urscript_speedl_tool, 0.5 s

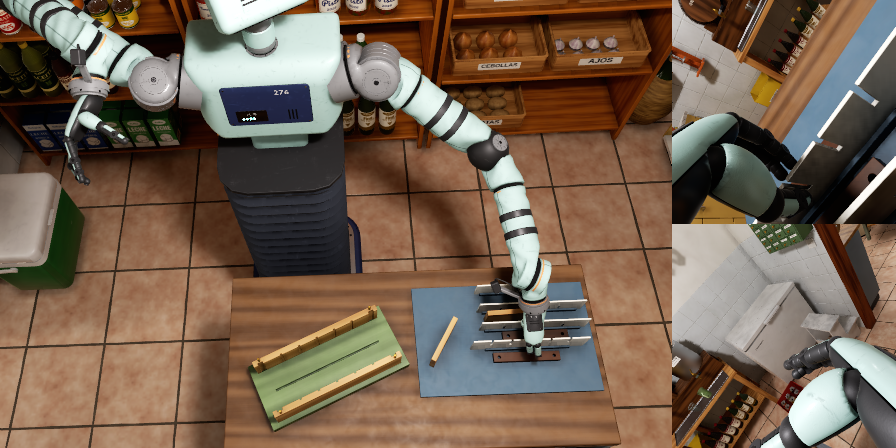R -434 869 575, 62 23 -75, -77 38 -52, 81, tips 13 -10 103, 18 89 104, 3 90 105. L 392 1423 410, 21 98 0, -2 0 100, 20, tips 13 -23 105, 17 -56 105, 3 -55 105. Base. Camera 1487, -4 89 45, 100 4 0

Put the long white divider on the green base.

speedl(in_tool([0.000, 0.000, 0.000, 0.00, 0.00, 0.00]), a=5) # right
rq_move(0) # right
set_thumb([0.000, 0.000, 0.000]) # right
set_index([0.000, 0.000, 0.000]) # right
set_middle([0.000, 0.000, 0.000]) # right
speedl(in_tool([0.002, 0.000, 0.010, 0.00, 0.00, 0.00]), a=5) # left
rq_move(220) # left
set_thumb([0.000, -0.012, -0.002]) # left
set_index([0.000, 0.006, 0.000]) # left
set_middle([0.000, 0.010, 0.000]) # left
set_base([0.000, 0.000, 0.000])
